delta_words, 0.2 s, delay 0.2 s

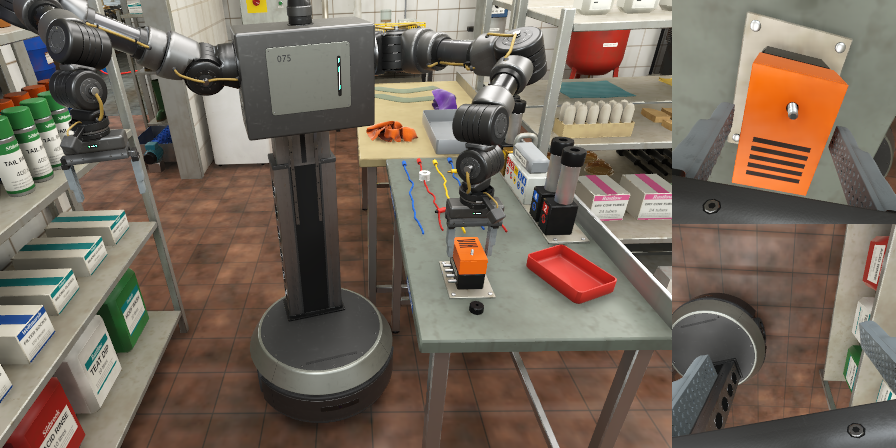R -482 401 858, 0 100 0, -97 0 -25, 110. L 273 576 856, 0 100 0, -100 0 1, 74. Base. Camera 660, -2 50 86, 100 4 0

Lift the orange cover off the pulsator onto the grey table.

R right 0 L down 12 tipaway 0 B500500500
